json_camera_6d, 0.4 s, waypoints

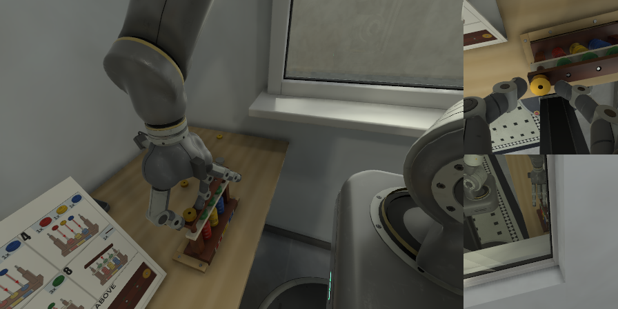R -88 113 423, 5 81 59, 61 -49 62, 35, tips 0 -30 176, 30 123 159, 0 28 178, -30 125 157. Base. Camera 511, -5 -81 -59
{"arm": {"position": [-0.088, 0.113, 0.423], "rotation": [-0.792, -0.326, 0.517, 0.609, -0.488, 0.625], "gripper": 0.035, "thumb": [0.000, -0.030, 0.176], "index": [0.030, 0.123, 0.159], "middle": [0.000, 0.028, 0.178], "ring": [-0.030, 0.125, 0.157]}, "base": [0.000, 0.000, 0.000]}

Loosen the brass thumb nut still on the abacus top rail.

{"arm": {"position": [-0.088, 0.113, 0.423], "rotation": [-0.160, -0.576, 0.802, 0.986, -0.129, 0.104], "gripper": 0.035, "thumb": [0.000, -0.030, 0.176], "index": [0.030, 0.126, 0.156], "middle": [0.000, 0.029, 0.178], "ring": [-0.030, 0.124, 0.157]}, "base": [0.000, 0.000, 0.000]}
